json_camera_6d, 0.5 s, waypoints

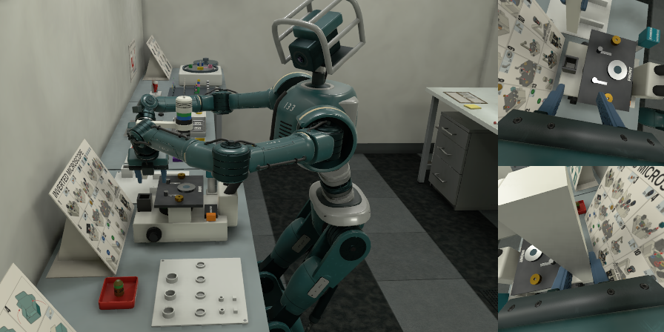R -356 -33 1648, 2 88 -48, -100 -2 -8, 30. L -292 37 1484, -6 59 80, 100 -2 8, 60. Base. Camera 847, 3 -92 -39
{"right": {"position": [-0.356, -0.033, 1.648], "rotation": [0.080, -0.475, -0.876, -0.997, -0.020, -0.080], "gripper": 0.030}, "left": {"position": [-0.292, 0.037, 1.484], "rotation": [-0.062, -0.804, 0.592, 0.996, -0.016, 0.083], "gripper": 0.060}, "base": [0.000, 0.000, 0.000]}

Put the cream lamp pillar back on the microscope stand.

{"right": {"position": [-0.334, 0.011, 1.565], "rotation": [0.072, -0.485, -0.872, -0.997, -0.003, -0.080], "gripper": 0.018}, "left": {"position": [-0.291, 0.037, 1.484], "rotation": [-0.062, -0.804, 0.592, 0.996, -0.015, 0.083], "gripper": 0.060}, "base": [0.000, 0.000, 0.000]}
